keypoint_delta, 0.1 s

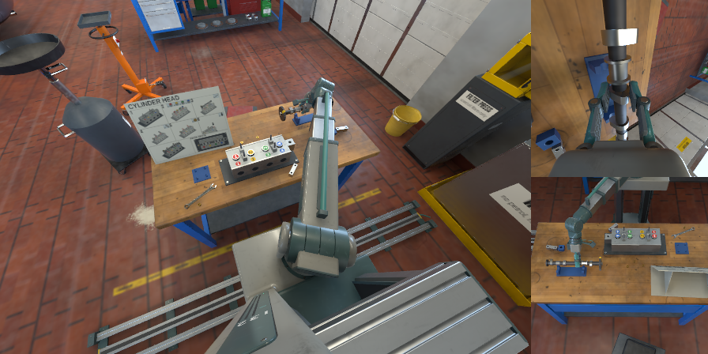R 212 671 837, -18 85 50, -29 -53 79, 31. Base. Head -20 60. Camera 777, 0 87 50, 100 0 0

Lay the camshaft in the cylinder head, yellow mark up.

R467451471502501494506515482
